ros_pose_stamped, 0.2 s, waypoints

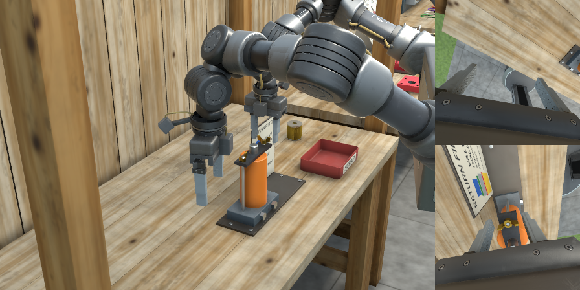R 531 -159 220, 0 1 -100, -97 25 0, 54. L 549 333 330, 0 0 -100, 0 -100 0, 110. Base. Camera 256 1306 905, 25 -87 -43, -96 -26 -2
right_pose: {position: {x: 0.5313, y: -0.1594, z: 0.2198}, orientation: {x: -0.614, y: 0.789, z: 0.002, w: 0.002}}
right_gripper: {position: 0.0540}
left_pose: {position: {x: 0.5493, y: 0.3326, z: 0.3302}, orientation: {x: 1.000, y: 0.000, z: 0.000, w: 0.000}}
left_gripper: {position: 0.1100}
base: {forward: 0.0000, left: 0.0000, turn_left: 0.000}

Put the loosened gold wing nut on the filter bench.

right_pose: {position: {x: 0.5337, y: -0.1538, z: 0.2182}, orientation: {x: -0.614, y: 0.789, z: 0.001, w: 0.003}}
left_pose: {position: {x: 0.5487, y: 0.3329, z: 0.3306}, orientation: {x: 1.000, y: 0.000, z: 0.000, w: 0.000}}
base: {forward: 0.0001, left: 0.0000, turn_left: 0.000}
